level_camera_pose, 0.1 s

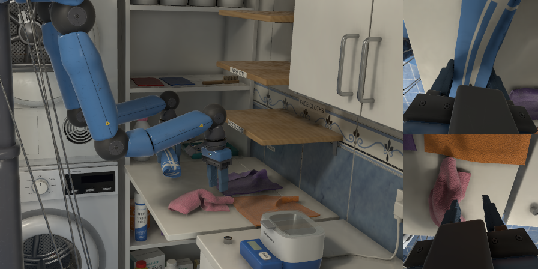R 72 580 1624, 10 99 4, 58 -2 -82, 44. L -105 612 1981, 0 100 0, 97 -1 23, 58. Base. Camera 677, 1 25 97, 100 -3 0
R518645656510599504558498418044 L474653745500600500597499523058 B500500500

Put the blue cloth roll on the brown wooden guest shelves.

L474651744500600501600500510055
